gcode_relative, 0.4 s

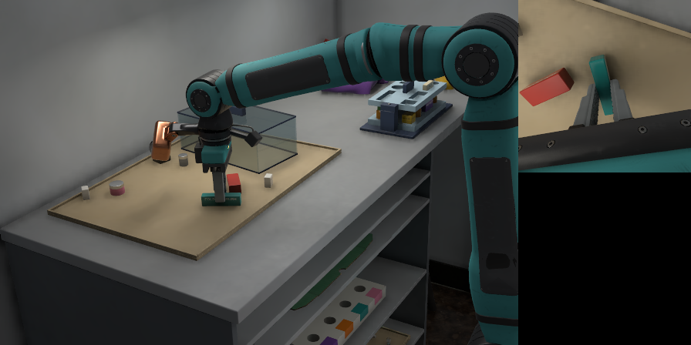R 669 13 32, 0 0 -100, -41 91 0, 18. Base. Camera -153 1224 735, 47 -78 -41, -87 -49 -6

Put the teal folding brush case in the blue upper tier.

G91 G1 X-6.8 Y-26.4 Z55.7 A0.0 B0.2 C2.5 S12.1
